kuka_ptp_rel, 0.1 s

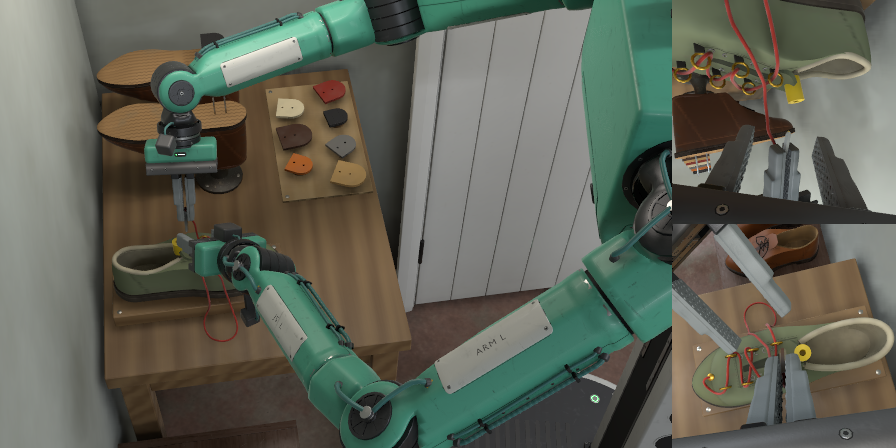R joints 59 17 -62 52 84 -75 104, 733 -83 194, -6 49 -87, 99 17 3, 5. L joints 56 23 -87 79 19 -17 23, 703 -38 184, 60 -64 -48, 80 49 35, 50. Torso joints 850. Base. Camera 414 937 1450, 5 -63 -78, -100 -8 0

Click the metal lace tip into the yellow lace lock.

R: PTP_REL {A1 1.36, A2 -1.22, A3 -2.02, A4 -0.44, A5 -2.74, A6 -1.12, A7 2.03}
R: GRIP(0.0)
L: PTP_REL {A1 -1.77, A2 -0.48, A3 2.45, A4 0.88, A5 -1.11, A6 -3.67, A7 1.92}
